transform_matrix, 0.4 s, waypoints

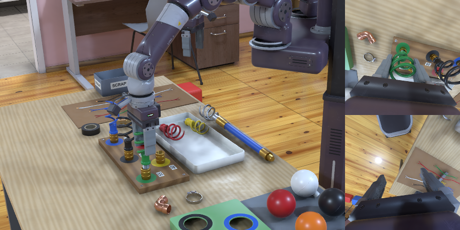R 412 26 178, 0 0 -100, 0 100 0, 94. L 233 686 118, 0 -1 -100, 83 -55 1, 55. Camera -513 1854 803, 45 -80 -40, -88 -47 -4
right matrix: -1.000 0.000 -0.001 0.412 0.000 1.000 -0.002 0.026 0.001 -0.002 -1.000 0.178; gripper: 0.094
left matrix: 0.554 0.833 0.003 0.233 0.833 -0.554 -0.007 0.686 -0.004 0.006 -1.000 0.118; gripper: 0.055

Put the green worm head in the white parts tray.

right matrix: -1.000 0.000 -0.001 0.413 0.000 1.000 -0.001 0.027 0.001 -0.001 -1.000 0.178
left matrix: 0.523 0.853 0.000 0.234 0.853 -0.523 -0.005 0.687 -0.004 0.002 -1.000 0.123; gripper: 0.049
